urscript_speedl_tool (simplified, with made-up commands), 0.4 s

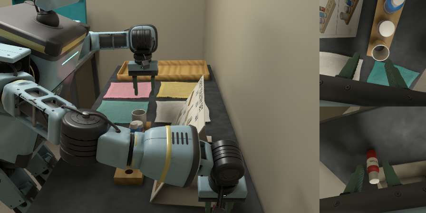R 138 571 630, 2 94 34, -100 0 5, 41. L -70 430 1132, 1 100 -1, -100 1 6, 55. Base. Camera 624, -1 40 92, 100 2 0

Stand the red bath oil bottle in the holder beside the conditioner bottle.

right: speedl(in_tool([0.001, -0.001, 0.021, 0.00, 0.00, 0.00]), a=5)
right: rq_move(161)
left: speedl(in_tool([0.000, 0.000, 0.000, 0.00, 0.00, 0.00]), a=5)
left: rq_move(127)
set_base([0.000, 0.000, 0.000])
